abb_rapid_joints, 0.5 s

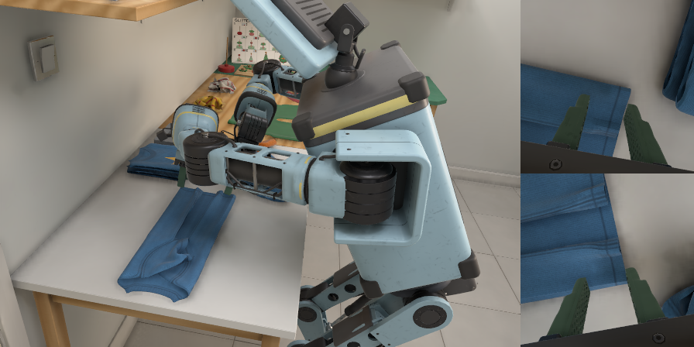R joints 115 43 -105 137 60 -83 99, 382 -157 54, 26 -1 -97, -1 -100 0, 41. L joints 111 -16 -93 58 74 -83 -105, 525 -150 58, 16 1 -99, 0 -100 -1, 39. Torso joints 372. Base. Camera 186 875 691, 9 -87 -49, -98 -15 9
T_ROB_R: MoveAbsJ [115.3,43.0,-105.0,137.3,59.6,-82.6,98.7], vmax, fine, tool0;
T_ROB_R: g_MoveTo 41.0;
T_ROB_L: MoveAbsJ [111.0,-15.6,-93.1,58.0,74.1,-82.9,-104.9], vmax, fine, tool0;
T_ROB_L: g_MoveTo 39.4;
Set_torso [371.7];
Set_base [0.0,0.0,0.0];

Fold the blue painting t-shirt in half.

T_ROB_R: MoveAbsJ [114.3,42.4,-106.9,136.5,57.1,-81.4,99.4], vmax, fine, tool0;
T_ROB_L: MoveAbsJ [109.4,-16.4,-94.2,56.4,73.0,-81.2,-105.0], vmax, fine, tool0;
Set_base [0.1,0.0,0.0];
